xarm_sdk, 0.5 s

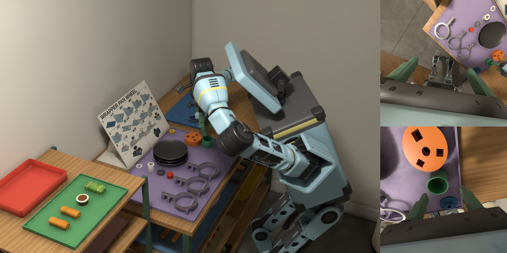R 340 -363 917, -22 12 -97, -50 -86 0, 71. L 425 76 1266, 0 0 -100, 0 -100 0, 110. Base. Camera 573 1596 2193, -6 -84 -54, -100 7 0
right.set_servo_cartesian([340.1, -362.5, 917.4, 179.8, 14.4, -30.3])
right.set_gripper_position(552)
left.set_servo_cartesian([425.5, 76.4, 1266.2, 179.9, -0.3, 0.0])
left.set_gripper_position(850)
base.move(0.0, 0.0, 0.0)

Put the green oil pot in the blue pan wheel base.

right.set_servo_cartesian([344.0, -348.1, 906.3, 180.1, 15.1, -30.2])
left.set_servo_cartesian([424.9, 76.4, 1266.0, 179.9, -0.3, 0.0])
base.move(-0.1, -0.1, 0.0)
